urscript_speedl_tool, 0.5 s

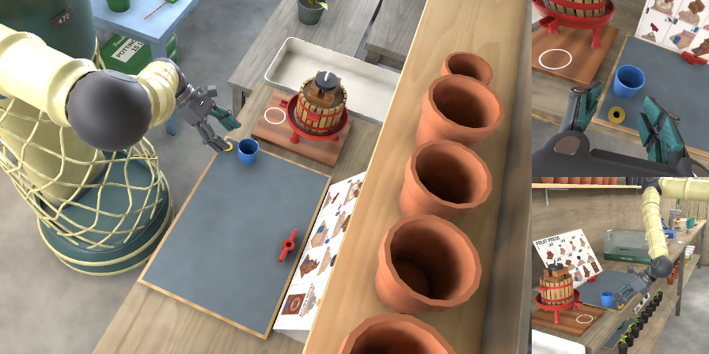R -37 946 731, 70 67 -25, -35 0 -94, 68. Base. Camera 1010, 6 84 53, 100 -8 0

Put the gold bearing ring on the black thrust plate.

speedl(in_tool([-0.023, 0.005, 0.036, 0.00, 0.00, 0.00]), a=5)
rq_move(142)
set_base([0.000, 0.000, 0.000])
